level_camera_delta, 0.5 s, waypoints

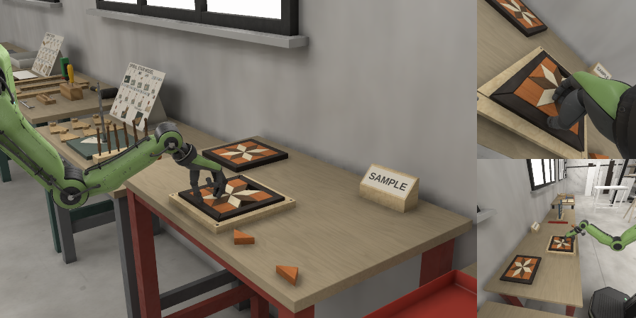R -108 635 1441, 7 99 -8, 83 -2 55, 38, tips 15 21 124, 24 73 125, 6 73 125, -10 40 63. Base. Camera 683, -1 34 94, 100 4 0

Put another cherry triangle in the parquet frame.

R506483490502506501511t501492500i500508500m500508500r500500503 B500500500
